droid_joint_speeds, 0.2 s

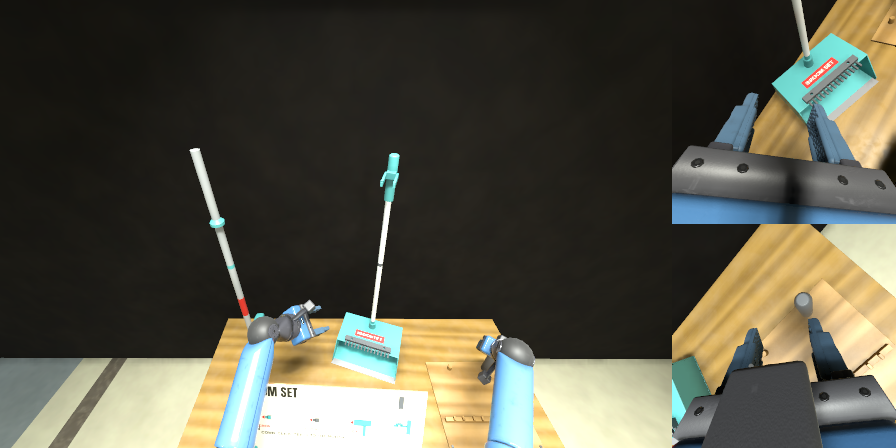R joints 30 15 81 2 -61 7, 580 -496 163, 50 -25 -83, -58 -81 -11, 53. L joints -6 10 98 34 -64 108, 620 52 272, 59 -56 -59, -81 -41 -42, 56. Torso joints 588. Base. Head 0 34. Camera 119 0 977, 82 0 -57, 0 -100 0

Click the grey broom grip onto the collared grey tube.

[0.15, 0.16, -0.49, -0.02, 0.31, -0.61, 0.44, 0.00, 0.00, 0.00, 0.00, 0.00, 0.00, 0.41, 0.000, 0.000, 0.000, 0.00, 0.00, 0.00]
